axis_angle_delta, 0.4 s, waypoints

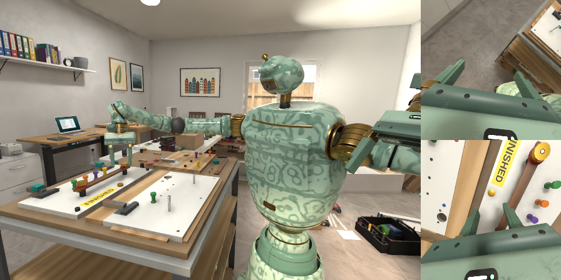R 614 -381 119, 8 23 -97, 95 -31 0, 52. L 369 372 254, 54 -22 -81, -38 -92 -1, 110. Base. Camera 798 458 376, -58 -79 -20, -81 59 2

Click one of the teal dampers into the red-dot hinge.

right position: -1.7 -13.0 0.6; rotation: 0.21 -0.14 -0.97 28.7; gripper: 4.4
left position: 0.0 0.0 0.0
base: 0.0 0.0 0.0
